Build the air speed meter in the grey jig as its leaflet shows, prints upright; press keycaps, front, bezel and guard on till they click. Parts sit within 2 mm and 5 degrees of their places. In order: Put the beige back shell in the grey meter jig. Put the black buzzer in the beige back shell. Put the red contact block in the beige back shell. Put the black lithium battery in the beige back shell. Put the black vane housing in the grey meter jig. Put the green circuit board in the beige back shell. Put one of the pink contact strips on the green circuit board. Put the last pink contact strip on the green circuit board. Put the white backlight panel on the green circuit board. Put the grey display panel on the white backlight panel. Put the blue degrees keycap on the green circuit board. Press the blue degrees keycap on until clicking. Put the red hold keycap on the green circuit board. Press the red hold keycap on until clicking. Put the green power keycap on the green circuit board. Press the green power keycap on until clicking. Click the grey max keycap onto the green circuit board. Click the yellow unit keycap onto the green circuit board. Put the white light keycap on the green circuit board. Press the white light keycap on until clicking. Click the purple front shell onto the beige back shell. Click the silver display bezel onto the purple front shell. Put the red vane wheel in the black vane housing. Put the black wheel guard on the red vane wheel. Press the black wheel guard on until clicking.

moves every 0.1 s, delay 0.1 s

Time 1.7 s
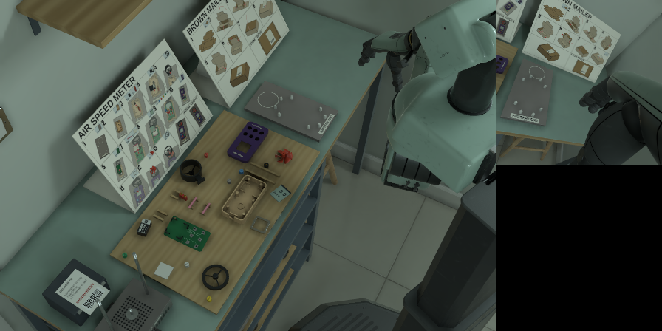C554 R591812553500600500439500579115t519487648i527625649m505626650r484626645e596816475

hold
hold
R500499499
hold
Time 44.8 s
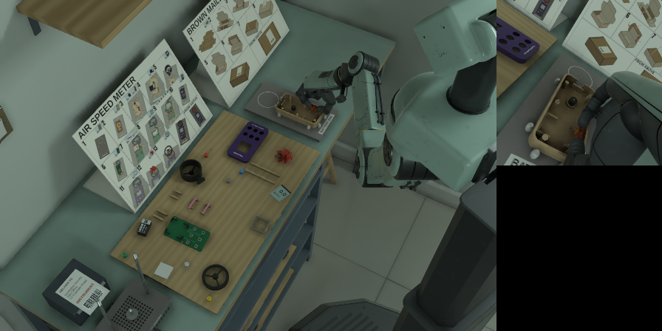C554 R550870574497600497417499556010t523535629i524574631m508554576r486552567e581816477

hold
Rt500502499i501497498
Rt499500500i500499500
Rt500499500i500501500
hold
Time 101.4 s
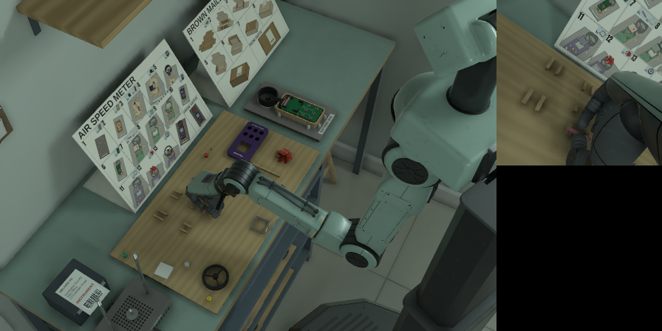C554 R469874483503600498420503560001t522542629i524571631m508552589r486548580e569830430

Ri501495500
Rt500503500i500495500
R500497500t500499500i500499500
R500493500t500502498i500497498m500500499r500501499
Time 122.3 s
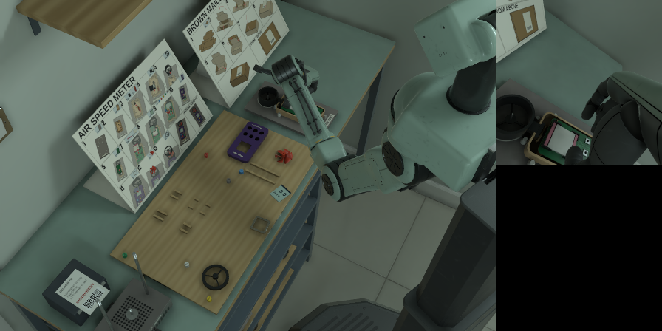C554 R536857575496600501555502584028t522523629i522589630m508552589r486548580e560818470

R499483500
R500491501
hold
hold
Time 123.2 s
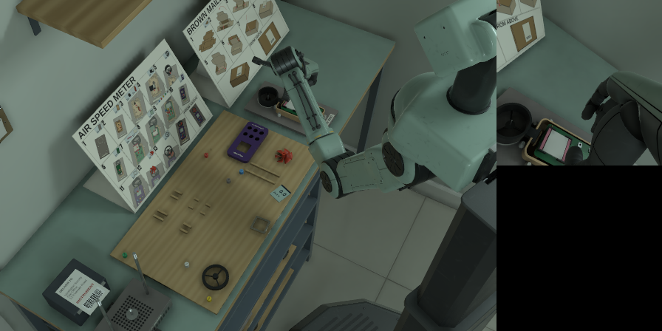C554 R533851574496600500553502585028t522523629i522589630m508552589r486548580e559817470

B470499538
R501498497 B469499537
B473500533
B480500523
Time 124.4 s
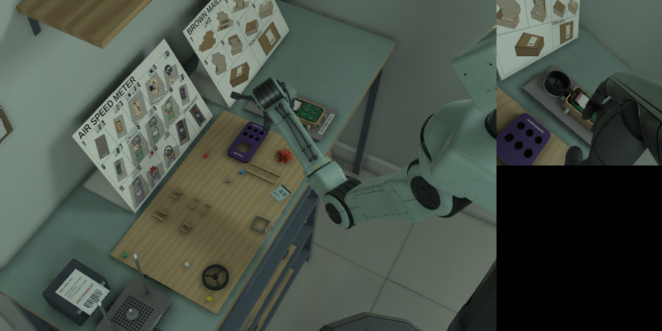C554 R517850547496600499537502593028t522523629i522589630m508552589r486548580e561817450

hold
hold
B500500500
R500503500e500503500
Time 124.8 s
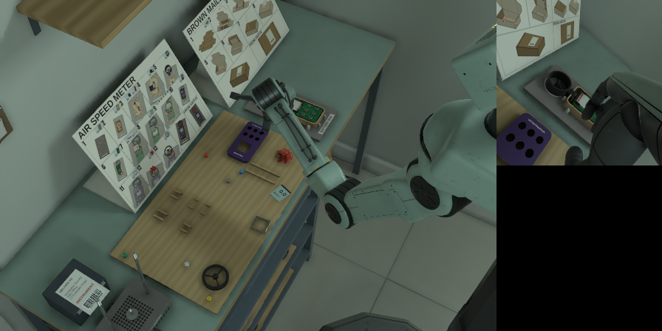C554 R517851547496600499537502593028t522523629i522589630m508552589r486548580e560817450

R500510500e500510500
R500517500e500517500
R500518500e500519500
R500513500e500514500
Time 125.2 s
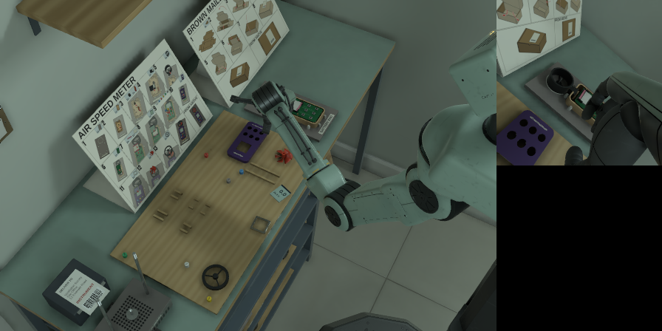C554 R517855547496600499537502593028t522523629i522589630m508552589r486548580e560821450

hold
hold
hold
hold
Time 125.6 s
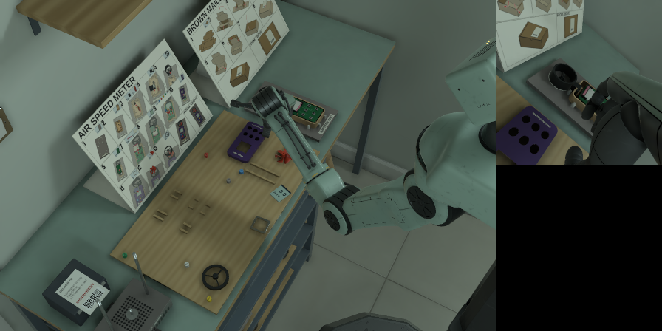C554 R517858547496600499537502593028t522523629i522589630m508552589r486548580e560824450

R499501498
R497500490500498500500
R494500479500495500500
R490500467500493500500
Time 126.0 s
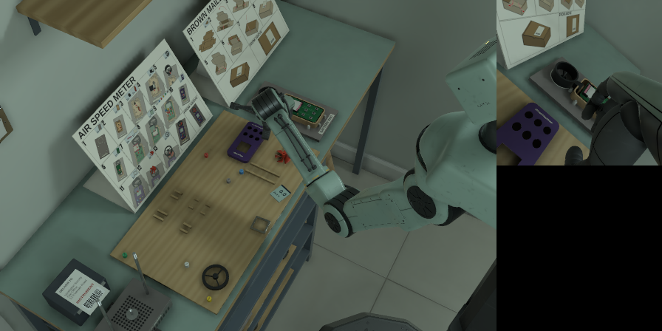C554 R516858544496600499535502594028t522523629i522589630m508552589r486548580e561825449

R487500458500491500500
R484500450500489500500
R483500445500488500500
R482500443499487500500
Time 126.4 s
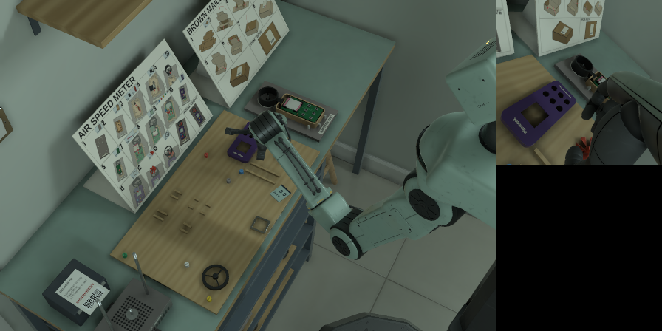C554 R510858524496600500520501598028t522523629i522589630m508552589r486548580e565831437

R482500443499487500500
R482501443499488500500
R482501443499488500500
R482500443499487500500
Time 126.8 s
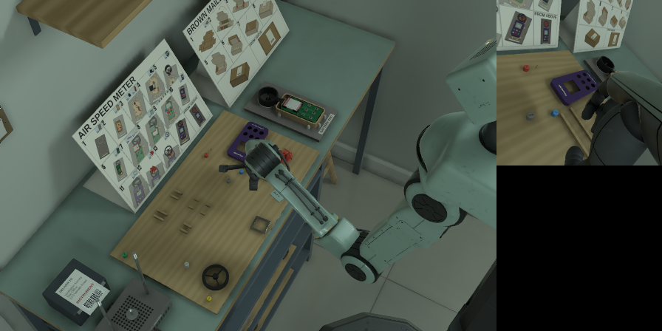C554 R502858499496600499502501600028t522523629i522589630m508552589r486548580e571835424

R482500442498487500500
R482500443498487500500
R482501443499487500500
R482501443499488500500
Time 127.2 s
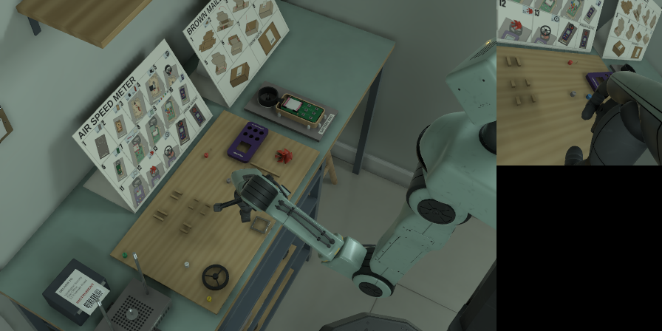C554 R494858473497600499482501598028t522523629i522589630m508552589r486548580e576837415

R482500443498488500500
R482500442498487500500
R482500444499487500500
R483500450499489501500
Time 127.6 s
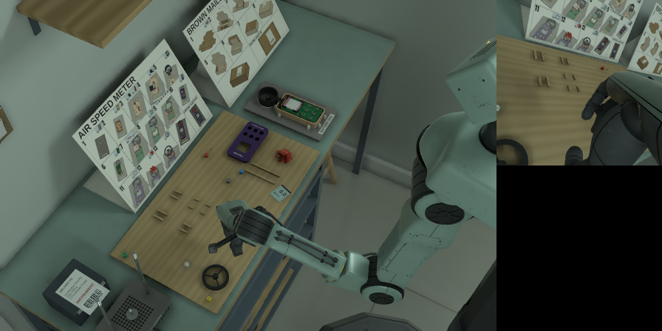C554 R487858451498600498466501594028t522523629i522589630m508552589r486548580e579838410

R486500458498491501500
R490500469498493500500
R493500480499495500500
R496500490
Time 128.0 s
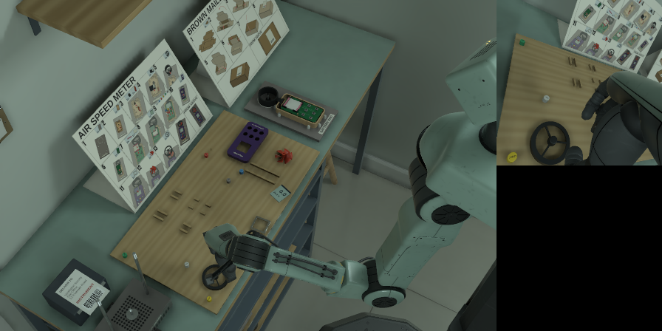C554 R481858431498600497452501588028t522523629i522589630m508552589r486548580e578838408

hold
hold
hold
R500498500
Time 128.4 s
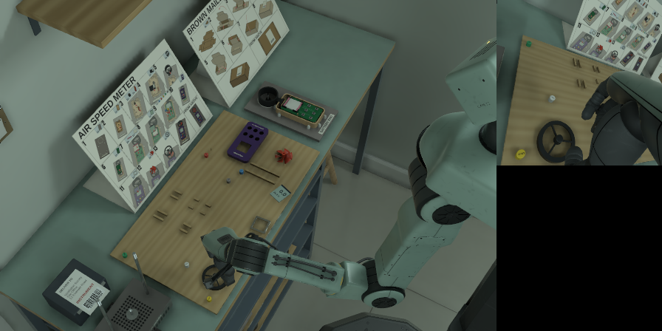C554 R480858430498600497451502587028t522523629i522589630m508552589r486548580e578838408

R500491500e499492500
R500483500e499483500
R500477500e499479500
R500475500e498479500
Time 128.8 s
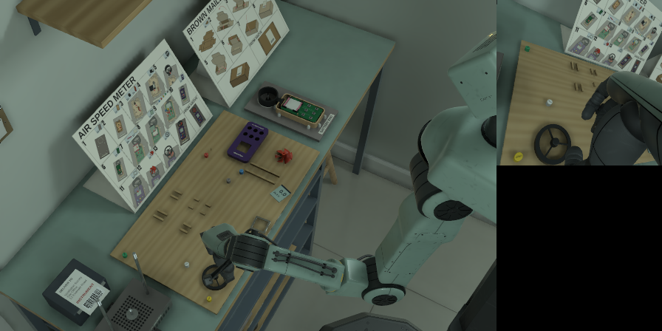C554 R480853430498600497451502587028t522523629i522589630m508552589r486548580e578834408

R500477500e498479500
R500483500e501480500
R500491500e503484500
R500497500
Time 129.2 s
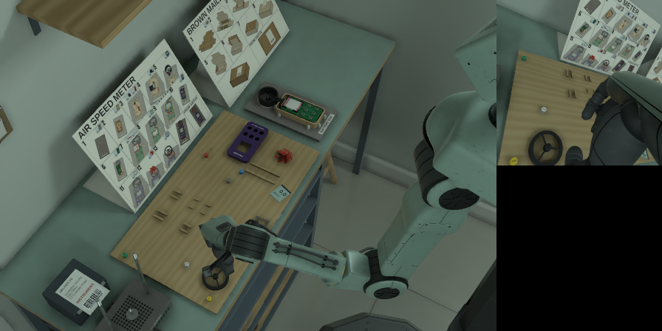C554 R480844430498600497451502587028t522523629i522589630m508552589r486548580e577825408

hold
hold
hold
hold
B500500498
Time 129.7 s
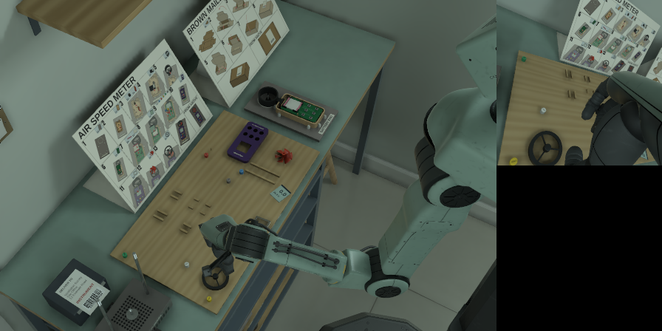C554 R480844430498600497451502587028t522523629i522589630m508552589r486548580e578823408

B500500494
B500500488
B500500481
B500500475
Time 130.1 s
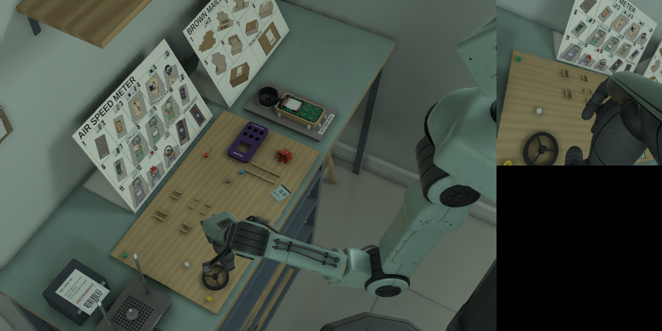C554 R481844433498600497453502588028t522523629i522589630m508552589r486548580e578823409

R500500501 B500500470
B500500465
B500500459
B500500454
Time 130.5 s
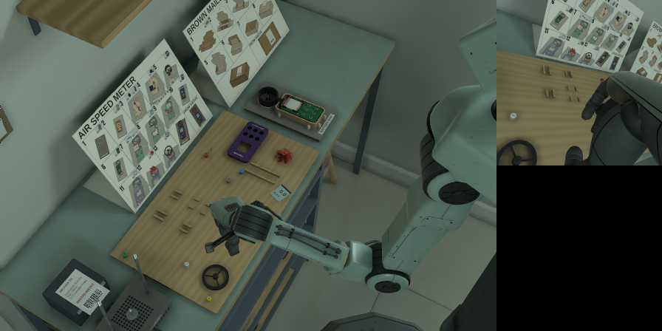C554 R485844445497600497462502593028t522523629i522589630m508552589r486548580e579823411

B500500451
B500500447
R501500500 B500500443
B500500440
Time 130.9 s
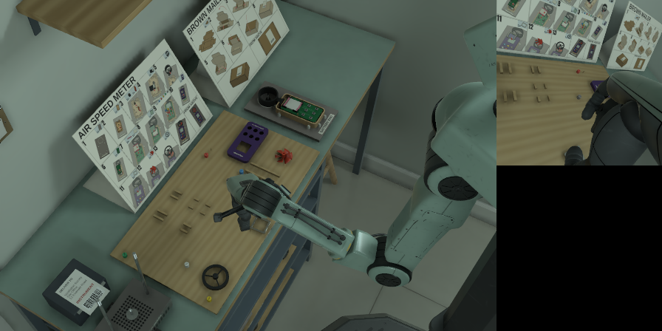C554 R495844464497600497478502597028t522523629i522589630m508552589r486548580e582823415

B500500437
B500500435
B500500433
B500500433
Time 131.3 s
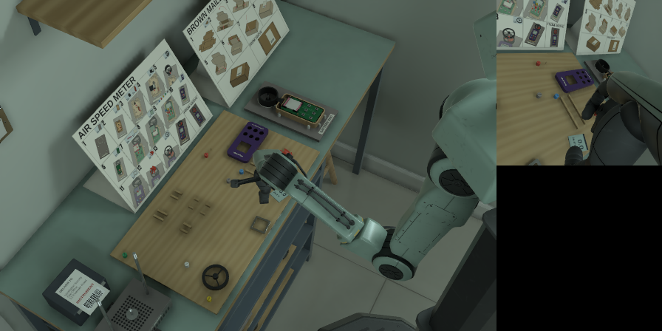C554 R511844484496600498497502600028t522523629i522589630m508552589r486548580e587823419

B500500433
B500500432
B500500432
B500500434
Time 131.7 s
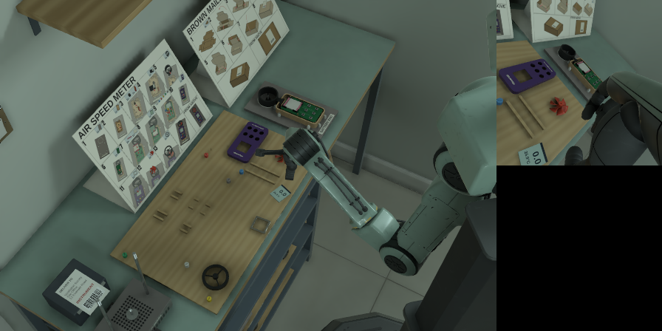C554 R532844502496600499518502598028t522523629i522589630m508552589r486548580e592823423

B500500436
B500500438
B500500441
B500500444
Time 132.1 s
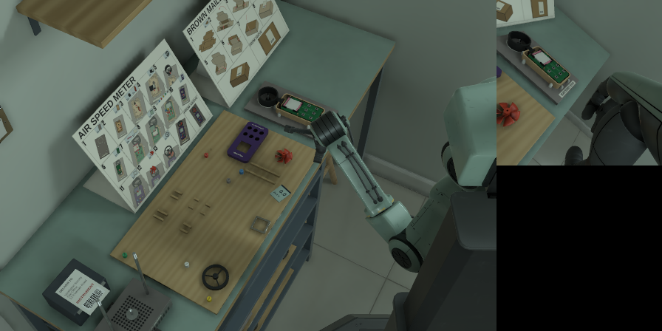C554 R554844515496600500537502593028t522523629i522589630m508552589r486548580e598823425

B500500448
B500500452
B500500457
B500500462
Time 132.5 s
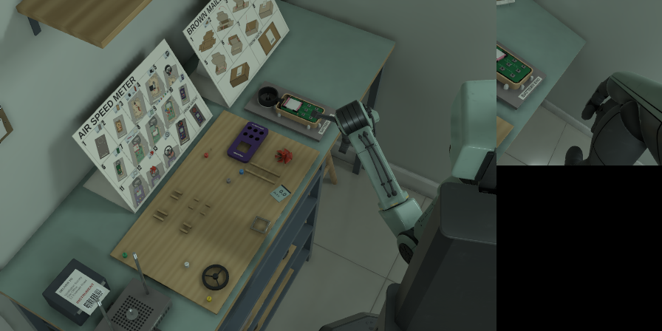C554 R574844521496600500551502586028t522523629i522589630m508552589r486548580e603823426

B500500467
B500500472
B500500478
B500500484
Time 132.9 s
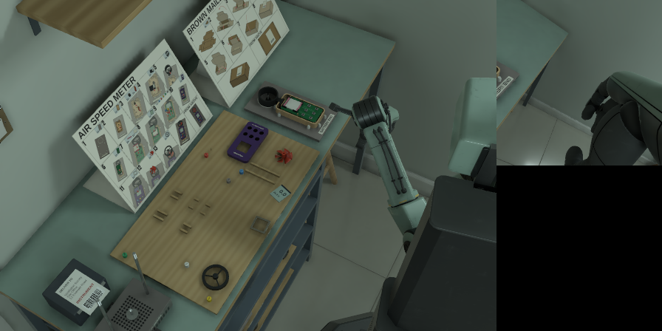C554 R586844524496600501560502580028t522523629i522589630m508552589r486548580e606823426

R499500500 B500500489
hold
B505500502
B515500509
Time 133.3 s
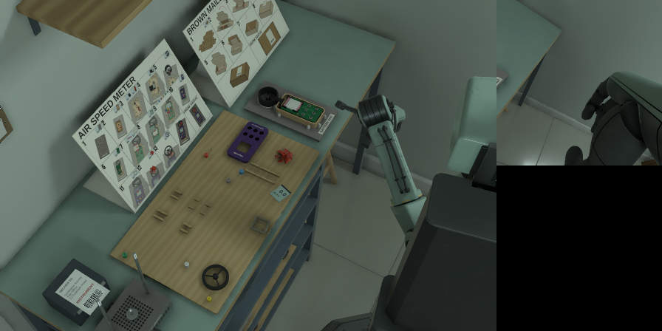C554 R589844524496600501562502579028t522523629i522589630m508552589r486548580e607823426

B527500515
B537500520
B545501524
R499500501 B551501528
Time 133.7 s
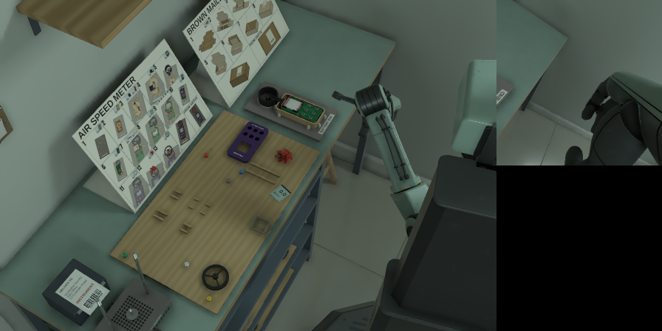C554 R588844534496600501559501581028t522523629i522589630m508552589r486548580e609823436

B555501528
B556501528
B554501528
B549501526
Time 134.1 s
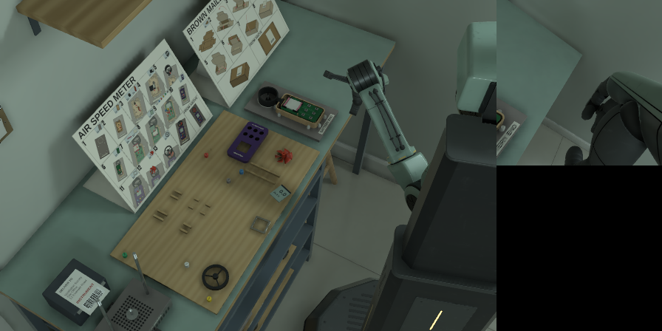C554 R581844558496600500551502586028t522523629i522589630m508552589r486548580e612823459

R500500499 B542501522
B534501517
R501499499 B523500512
R501499499 B512500505
